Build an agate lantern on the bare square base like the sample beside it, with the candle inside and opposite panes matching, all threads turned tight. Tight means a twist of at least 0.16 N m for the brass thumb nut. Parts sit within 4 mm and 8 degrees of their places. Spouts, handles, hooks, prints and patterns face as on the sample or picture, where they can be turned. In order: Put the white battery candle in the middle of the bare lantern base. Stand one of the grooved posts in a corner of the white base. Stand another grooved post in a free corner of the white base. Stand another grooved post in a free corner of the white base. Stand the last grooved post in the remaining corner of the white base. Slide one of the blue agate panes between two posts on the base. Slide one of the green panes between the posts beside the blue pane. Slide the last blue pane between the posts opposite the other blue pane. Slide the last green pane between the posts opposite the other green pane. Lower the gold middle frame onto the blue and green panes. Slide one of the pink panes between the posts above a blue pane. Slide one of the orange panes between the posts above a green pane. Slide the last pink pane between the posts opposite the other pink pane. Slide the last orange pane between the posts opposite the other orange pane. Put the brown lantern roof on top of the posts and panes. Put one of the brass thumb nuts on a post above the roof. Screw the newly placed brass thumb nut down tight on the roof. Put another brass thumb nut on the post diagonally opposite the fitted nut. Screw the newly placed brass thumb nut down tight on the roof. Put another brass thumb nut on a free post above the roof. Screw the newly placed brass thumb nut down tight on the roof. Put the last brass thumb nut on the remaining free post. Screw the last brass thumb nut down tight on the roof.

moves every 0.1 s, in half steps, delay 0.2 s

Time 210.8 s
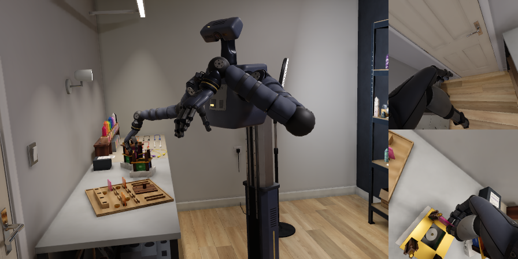C509 R396617806526596503404526498001t515535625i521552623m504550621r487568622l472570610e479553777 L497546540500600500584500555096t515512623i521394624m504394625r487393622l472396602e582542535

R502502500t500506498m500495497
Rt500504498
hold
Rt501495500i500502500m500505502
Rt502495500m500504502
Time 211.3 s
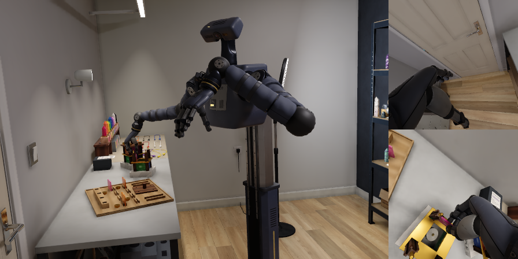C509 R397618806526596503404526498001t515534625i521551623m504549621r487568622l472570610e479553776 L497546539500600500584500555096t515512623i521394624m504394625r487393622l472396602e582543535

Rt503494500m500504502
Rt501493500i499502500m500504501
Rt499493500i499502500
Rt498496500i499502500m500503501
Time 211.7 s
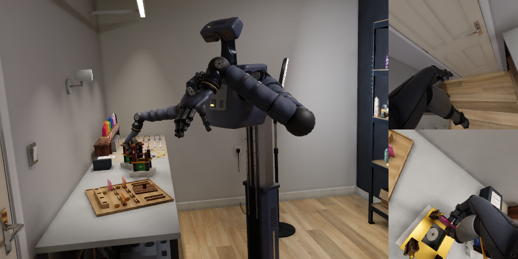C509 R397618806526596503404526498010t517529625i521554623m504553623r487568622l472570610e479553776 L497546539500600500584500555096t515512623i521394624m504394625r487393622l472396602e582543535

Rt498499500i500503500m500504501
Rt499502500i501504501m500504502
Rt499503500i501505502m500504502
Ri501504501m500503501
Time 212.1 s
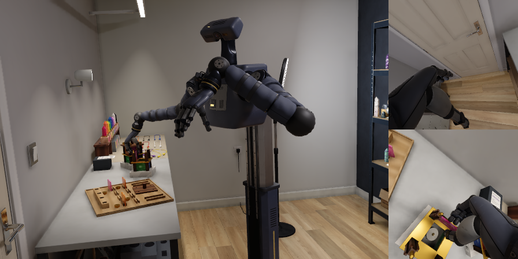C509 R397618806526596503404526498018t515524625i520556623m504558624r487568622l472570610e479553776 L497546540500600500584500555096t515512623i521394624m504394625r487393622l472396602e582543535

Ri500503501
hold
Rm500501500
R500496500
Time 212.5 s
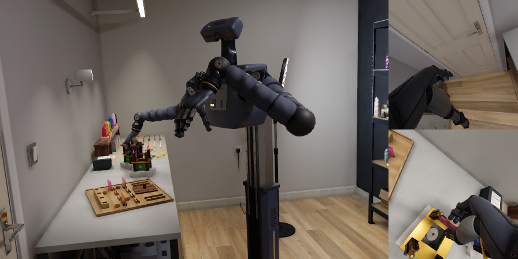C509 R397618806526596503404526498020t515527625i521562625m504561625r487568622l472570610e479553776 L497546539500600500584500555096t515512623i521394624m504394625r487393622l472396602e582543535

R500482500
R500464500
R500444498
R501434492
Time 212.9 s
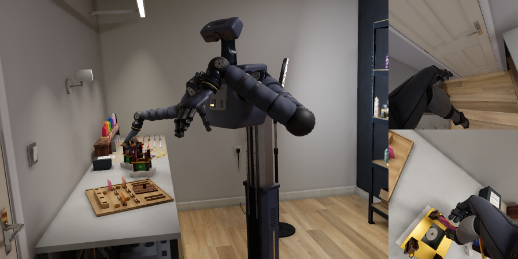C509 R397614806526597503403526498020t515527625i521562625m504562625r487568622l472570610e480552777 L497546540500600500584500555096t515512623i521394624m504394625r487393622l472396602e582543535

R503444462500498498500
R505464426500496498500e529498510
R506490404500494500500e531508506
R505508396500494502500
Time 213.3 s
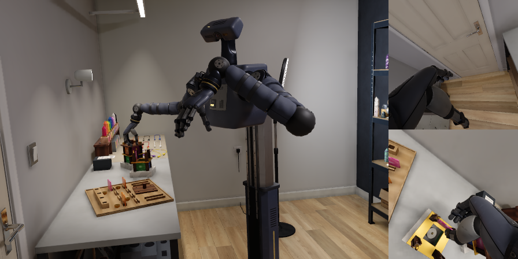C509 R397602797526596504404527497020t515527625i521562625m504562625r487568622l472570610e484550780 L497545540500600500584500555096t515512623i521394624m504394625r487393622l472396602e582543535

R506518392500492500500
R504520392500488500500
R503522394498488502500
R505522394498488502500
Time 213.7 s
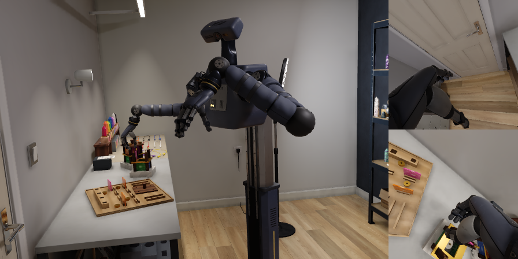C509 R398605774525597506404526491020t515527625i521562625m504562625r487568622l472570610e488553779 L497546539500600500584500555096t515512623i521394624m504394625r487393622l472396602e581543535

R505520394498488502500
R505520394500488502500e485504494
R505520394500488502500
R505520394498488502500
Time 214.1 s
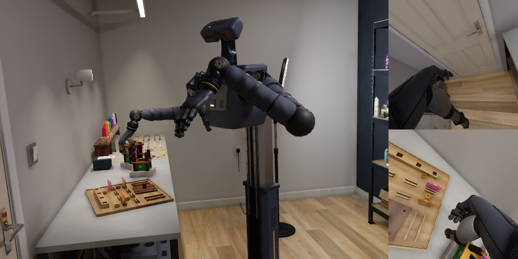C509 R399610751523597508405524482020t515527625i521562625m504562625r487568622l472570610e487555777 L497546540500600500584500555096t515512623i521394624m504394625r487393622l472396602e581543535

R503520394498488502500
R505520394500488502500
R505520394500488502500
R505520394498488502500
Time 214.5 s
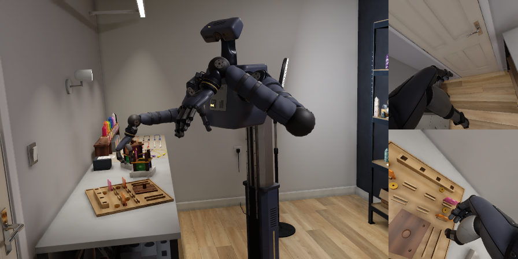C509 R401615727521597510407523473020t515527625i521562625m504562625r487568622l472570610e479557774 L497546540500600500584500555096t515512623i521394624m504394625r487393622l472396602e582543535

R505522394498488500500
R505522394498488500500
R505520394498488502500
R505520394500490502500
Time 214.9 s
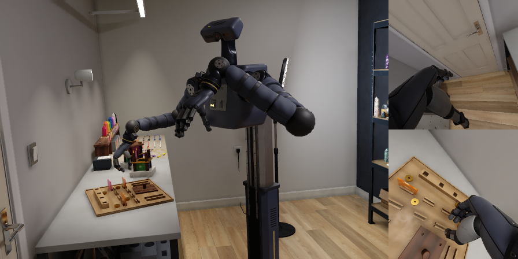C509 R402619704520597512409523464020t515527625i521562625m504562625r487568622l472570610e470564765 L497546540500600500584500555096t515512623i521394624m504394625r487393622l472396602e582543535

R505522394500492502500
R505522398498492502500
R505524412498494502500
R505528428
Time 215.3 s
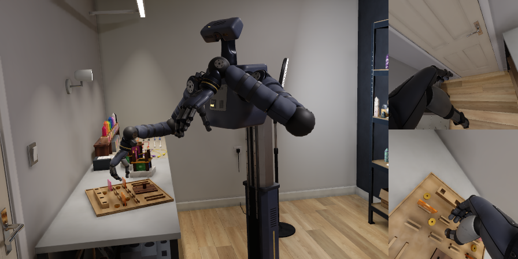C509 R403624681518598513412522458020t515527625i521562625m504562625r487568622l472570610e464575750 L497546539500600500584500555096t515512623i521394624m504394625r487393622l472396602e581543535

R504528454500498500500
R501526476
R501516492
hold
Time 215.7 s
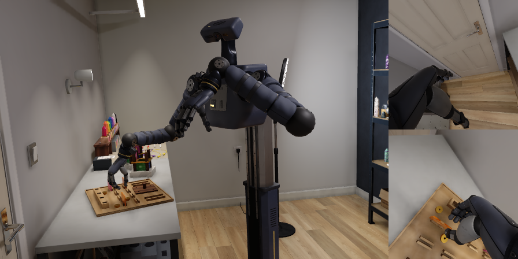C509 R403630669518598513413522456020t515527625i521562625m504562625r487568622l472570610e462580740 L497546539500600500584500555096t515512623i521394624m504394625r487393622l472396602e582543535

hold
hold
hold
hold
R498512502
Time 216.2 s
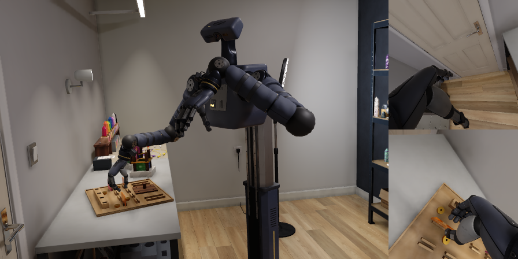C509 R403631669517598513413521456020t515527625i521562625m504562625r487568622l472570610e463581740 L497546539500600500584500555096t515512623i521394624m504394625r487393622l472396602e582543535

R498524502500502502500
R500530500
R502532500
R502528500
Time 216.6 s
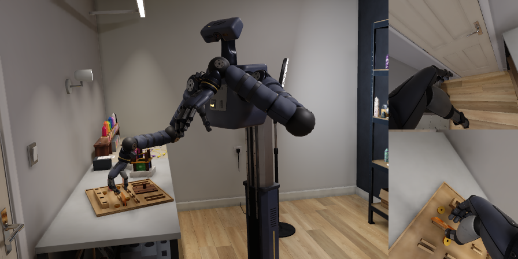C509 R403635669517598513412521457020t515527625i521562625m504562625r487568622l472570610e464582739 L497546539500600500584500555096t515512623i521394624m504394625r487393622l472396602e582543535

R500520500
R500510500
R500504500
hold
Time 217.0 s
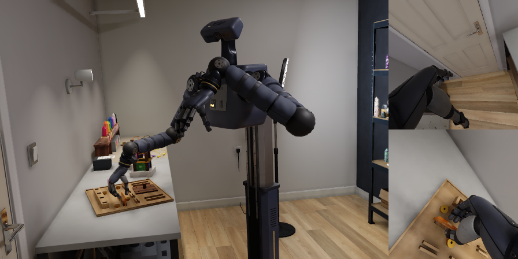C509 R403640669517598513412521457020t515527625i521562625m504562625r487568622l472570610e465583738 L497546539500600500584500555096t515512623i521394624m504394625r487393622l472396602e582543535

hold
Rt500506500i501497500m500497500
Ri501495499m500495498
Rt500506500m500495498
Rt500506499i500495498m500495497
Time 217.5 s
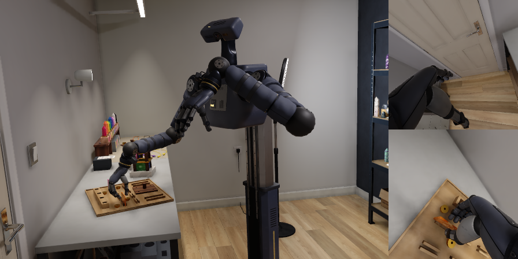C509 R403640669517598513412521457017t515529625i521561625m504561625r487568622l472570610e465583738 L497546539500600500584500555096t515512623i521394624m504394625r487393622l472396602e582543535

Ri499495498m500496498
Rm500496499
Ri500497499m500497499
Rt501503500m500497499
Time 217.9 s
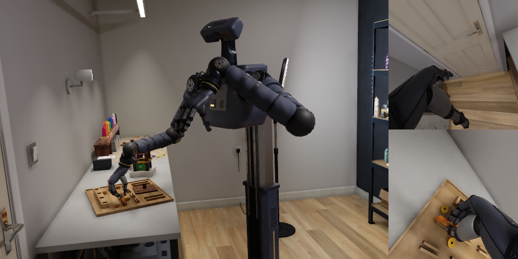C509 R403640669517598513412521457004t515536624i521555623m504555622r487568622l472570610e465583738 L497546539500600500584500555096t515512623i521394624m504394625r487393622l472396602e582543535

Rt501504500m501496499
Rt501506499i500498500
Rt501507499m501496499
Ri499498500m500495498
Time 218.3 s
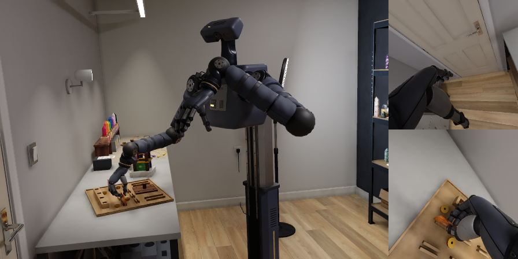C509 R403640669517598513412521457002t515536625i522554623m504552622r487568622l472570610e465583738 L497546539500600500584500555096t515512623i521394624m504394625r487393622l472396602e582543535

R500498500t500505499i499496499m500495497
R500492500
R500484500
R500472500
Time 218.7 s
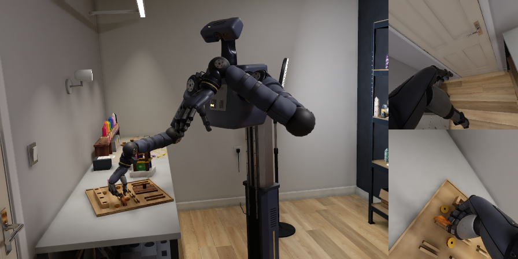C509 R403639669517598513412521457001t515536625i521553624m504551622r487568622l472570610e465583738 L497546539500600500584500555096t515512623i521394624m504394625r487393622l472396602e582543535

R499460504
R501446522498504500500
R502440545498508500500
R503446573500518498500
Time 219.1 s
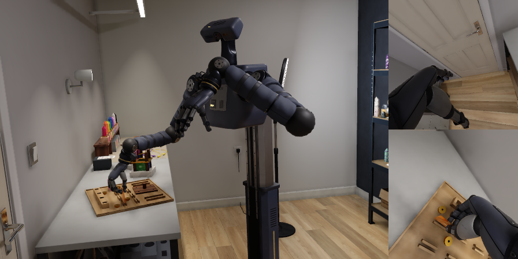C509 R403632670517598512412520457001t515536625i521553624m505551621r487568622l472570610e464580741 L497546539500600500584500555096t515512623i521394624m504394625r487393622l472396602e582543535

R503458589500528498500
R503470587500534498500
R502476577500538498500
R501480571502538498500
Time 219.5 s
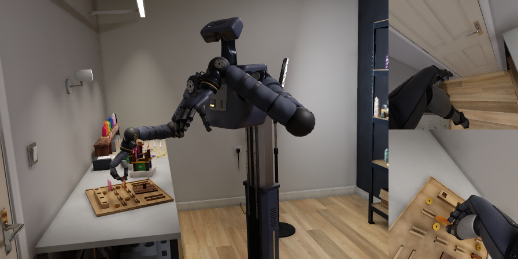C509 R404621686519598509406521472001t515535625i521553624m505550621r487568622l472570610e468574754 L497546540500600500584500555096t515512623i521394624m504394625r487393622l472396602e582543535

R502482567502538500500
R502482567500538500500
R501484569500536498500
R501484569500536498500
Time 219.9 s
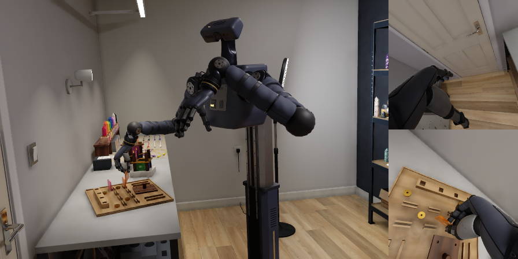C509 R404617702521598503402521501001t515535625i521553624m505550621r487568622l472570610e473571761 L497546539500600500584500555096t515512623i521394624m504394625r487393622l472396602e582543535

R504482567500538500500
R504482567500538500500
R504482567500538498500
R504482567500536498500
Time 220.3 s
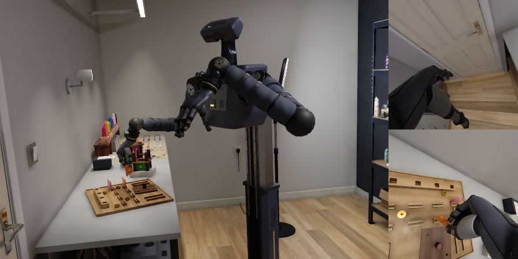C509 R405613716521598496406521528001t515535625i521553624m505550621r487568622l472570610e479570765 L497545540500600500584500555096t515512623i521394624m504394625r487393622l472396602e582543535

R502484567502536498500
R502484567502538498500
R504482567500538500500
R504482567500536500500
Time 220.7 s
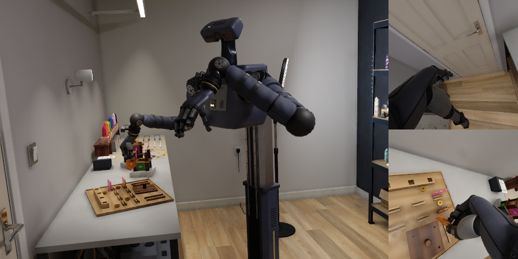C509 R405609731520597490418522553001t515535625i521553624m505550621r487568622l472570610e483570766 L497546539500600500584500555096t515512623i521394624m504394625r487393622l472396602e582543535

R504482567500536500500
R504482567500538500500
R504482567500538498500e503494504
R504482567500538498500e499492506
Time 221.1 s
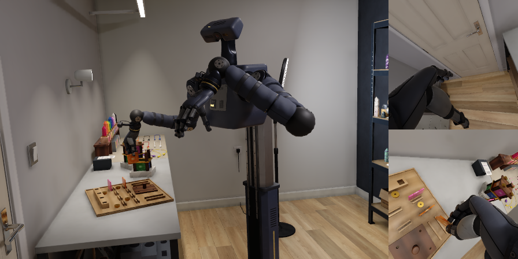C509 R406605746516597484437523574001t515535625i521553624m505550621r487568622l472570610e486571767 L497546539500600500584500555096t515512623i521394624m504394625r487393622l472396602e582543535

R504482567500536500500
R504482567500536500500
R504482567502538500500
R504482567502538500500
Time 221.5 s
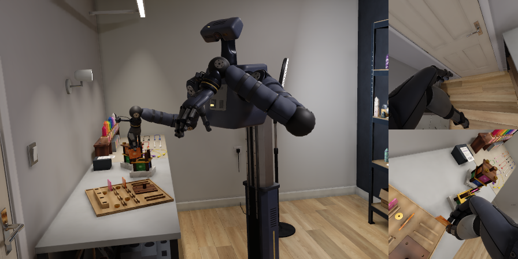C509 R406602760512597479460524589001t515535625i521553624m505550621r487568622l472570610e487570767 L497546540500600500584500555096t515512623i521394624m504394625r487393622l472396602e582543535

R503480571500536500500
R502478581500536500500
R505478589500534500500
R505482587500524500500e492476517
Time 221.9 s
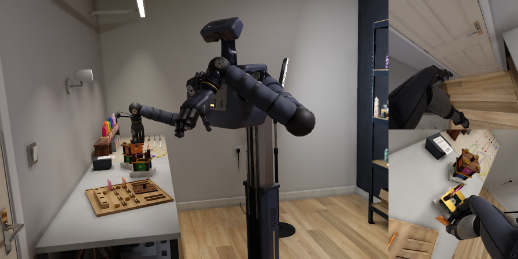C509 R407597776505597477487524596001t515535625i521553624m505550621r487568622l472570610e484568768 L497546539500600500584500555096t515512623i521394624m504394625r487393622l472396602e582543535

R505492575500516500500
R501504553502508500500
R502514531
R500510512
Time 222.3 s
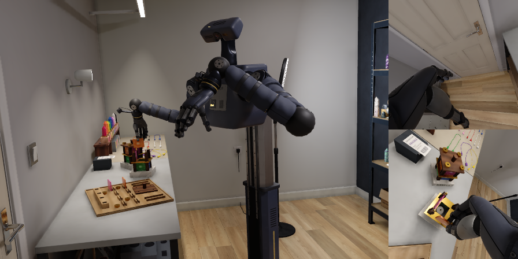C509 R407595794501597475504525597001t515535625i521553624m505550621r487568622l472570610e483565771 L497545540500600500584500555096t515512623i521394624m504394625r487393622l472396602e582543535

hold
hold
hold
R500500500500498502500
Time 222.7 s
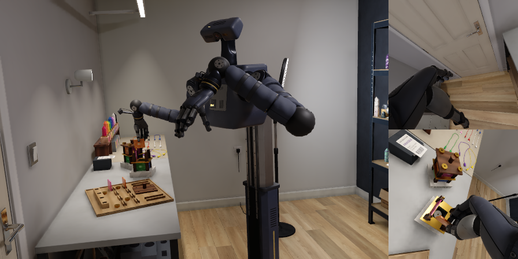C509 R407596796501597476504524597001t515535625i521553624m505550621r487568622l472570610e483565771 L497546539500600500584500555096t515512623i521394624m504394625r487393622l472396602e582543535

R500502500501496506500
R500506498501494510500
R502512498501492510500
R502518500499494508500
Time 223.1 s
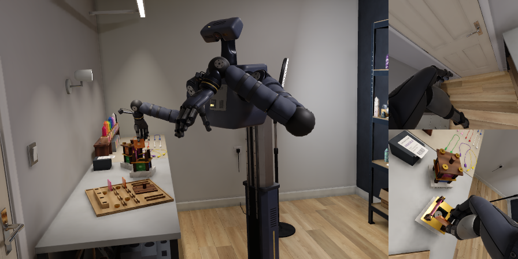C509 R407597796499597477501523597001t515535625i521553624m505550621r487568622l472570610e486566770 L497546540500600500584500555096t515512623i521394624m504394625r487393622l472396602e582543535

R500524500
R500522500
R500518500
R500514500
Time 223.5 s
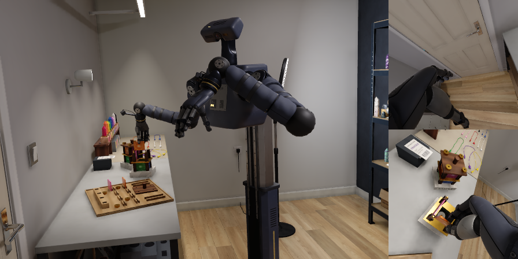C509 R407601796495597476497524597001t515535625i521553624m505550621r487568622l472570610e488569769 L497545539500600500584500555096t515512623i521394624m504394625r487393622l472396602e582543535

R500512500
R500510500
R500512498
R500516500
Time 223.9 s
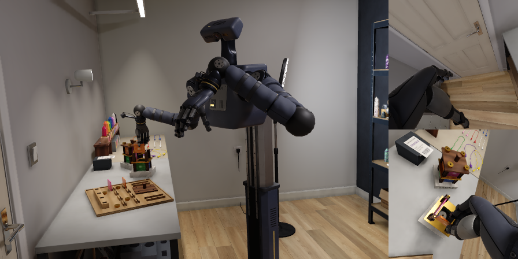C509 R407604796495597476497524597001t515535625i521553624m505550621r487568622l472570610e488570768 L497546539500600500584500555096t515512623i521394624m504394625r487393622l472396602e582543535

R500522500
R502532500
R502540502e508506497
R502538502
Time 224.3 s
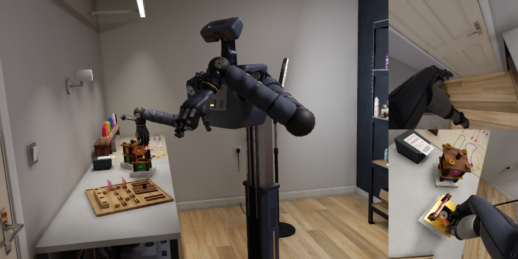C509 R407609796495597476497524597001t515535625i521553624m505550621r487568622l472570610e489571767 L497546540500600500584500555096t515512623i521394624m504394625r487393622l472396602e582543535

R502528502
R502520500
R500514500
R500508500
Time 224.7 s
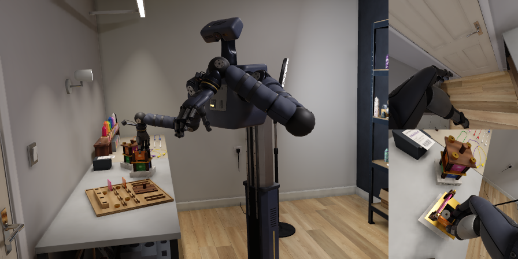C509 R407616796495597476497524597001t515535625i521552624m505550621r487568622l472570610e490572766 L497546539500600500584500555096t515512623i521394624m504394625r487393622l472396602e582543535

hold
R502500500
hold
hold
